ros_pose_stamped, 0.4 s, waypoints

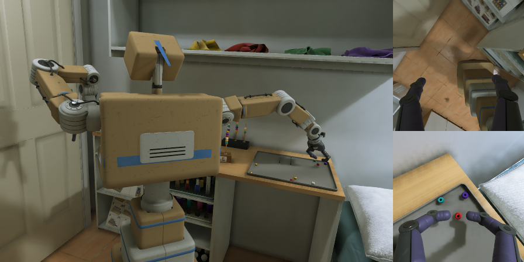R 45 -933 35, 11 -55 -83, -98 -19 0, 26, tips 0 -22 130, 0 21 131. L 409 216 137, 0 0 -100, 0 -100 0, 126, tips 0 75 146, 0 -74 147. Base. Camera -936 276 521, 88 -41 -25, -41 -91 5
right_pose: {position: {x: 0.0455, y: -0.9333, z: 0.0347}, orientation: {x: 0.736, y: -0.609, z: 0.228, w: 0.186}}
right_gripper: {position: 0.0262}
right_thumb: {thumb_x: 0.0000, thumb_y: -0.0218, thumb_z: 0.1298}
right_index: {index_x: 0.0000, index_y: 0.0210, index_z: 0.1309}
left_pose: {position: {x: 0.4086, y: 0.2163, z: 0.1366}, orientation: {x: -1.000, y: 0.000, z: 0.001, w: 0.000}}
left_gripper: {position: 0.1261}
left_thumb: {thumb_x: 0.0000, thumb_y: 0.0746, thumb_z: 0.1460}
left_index: {index_x: 0.0000, index_y: -0.0740, index_z: 0.1466}
base: {forward: 0.0000, left: 0.0000, turn_left: 0.000}

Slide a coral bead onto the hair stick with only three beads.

right_pose: {position: {x: 0.0451, y: -0.9325, z: 0.0064}, orientation: {x: 0.737, y: -0.609, z: 0.228, w: 0.186}}
right_thumb: {thumb_x: 0.0000, thumb_y: -0.0217, thumb_z: 0.1298}
right_index: {index_x: 0.0000, index_y: 0.0215, index_z: 0.1309}
left_pose: {position: {x: 0.4088, y: 0.2162, z: 0.1366}, orientation: {x: -1.000, y: 0.000, z: 0.000, w: 0.000}}
base: {forward: 0.0002, left: 0.0001, turn_left: 0.000}
